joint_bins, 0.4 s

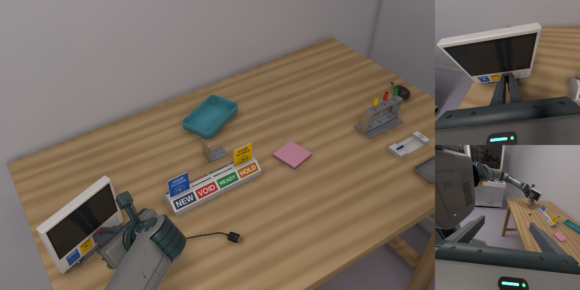R joints 42 42 -1 133 -55 84 -19, 375 -145 1094, -12 92 -36, 99 15 5, 128. L joints 35 84 -44 115 -151 72 83, 589 664 876, 59 54 -61, 67 -74 0, 10. Torso joints 599. Base. Camera -47 472 1692, 73 -9 -68, -16 -99 -5

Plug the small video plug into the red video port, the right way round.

128 128 129 129 129 128 128 255 127 131 128 133 132 130 130 0 128 128 128 128
